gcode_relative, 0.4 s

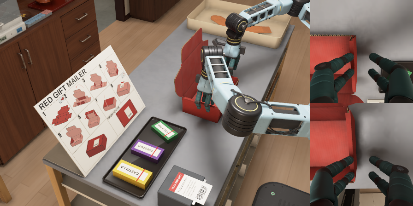R 481 -137 936, 0 0 -100, -1 -100 0, 30, tips 18 -23 131, 19 23 131, -19 23 131, -19 -23 131. L 483 137 937, 0 0 -100, 1 100 0, 30, tips 19 23 131, 19 -23 131, -19 -23 131, -19 23 131. Base. Camera 186 1087 1764, 37 -67 -64, -88 -47 -1

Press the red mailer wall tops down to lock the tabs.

T1 G91 G1 X-1.0 Y0.0 Z-14.5 A0.0 B0.0 C0.0 S29.5
T2 G91 G1 X-0.8 Y0.1 Z-14.3
